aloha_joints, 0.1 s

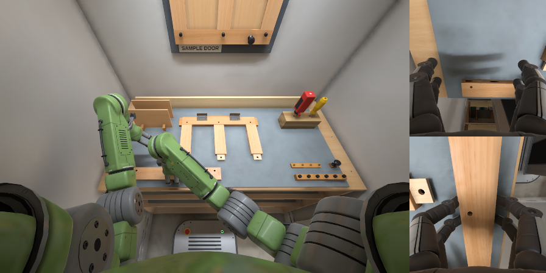R joints -51 -9 60 58 125 141 -4, 352 135 28, 0 0 -100, -100 0 0, 49, tips 18 -32 145, 18 33 146, -18 33 146, -18 -31 145. L joints 15 -27 90 50 117 151 -168, 453 300 103, 0 0 -100, 0 -100 0, 126, tips 18 74 147, 18 -74 147, -18 -74 147, -18 74 147. Torso joints 721. Base. Head 0 56. Camera 104 2 705, 56 0 -83, 0 -100 0
[0.265, -0.466, 1.577, 0.878, 2.049, 2.632, -2.926, 1.00, 0.018, 0.074, 0.147, 0.018, -0.074, 0.147, -0.018, -0.074, 0.147, -0.018, 0.074, 0.147, -0.887, -0.150, 1.040, 1.018, 2.189, 2.457, -0.062, 0.38, 0.018, -0.032, 0.145, 0.018, 0.033, 0.146, -0.018, 0.033, 0.146, -0.018, -0.031, 0.145, 0.721, 0.000, 0.000, 0.000, -0.002, 0.978]

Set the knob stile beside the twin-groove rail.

[0.262, -0.439, 1.574, 0.856, 2.046, 2.636, -2.925, 1.00, 0.018, 0.074, 0.147, 0.018, -0.074, 0.147, -0.018, -0.074, 0.147, -0.018, 0.074, 0.147, -0.886, -0.153, 1.061, 1.011, 2.175, 2.475, -0.077, 0.27, 0.018, -0.001, 0.134, 0.018, -0.012, 0.126, -0.018, -0.012, 0.125, -0.018, 0.012, 0.126, 0.721, 0.000, 0.000, 0.000, -0.002, 0.977]
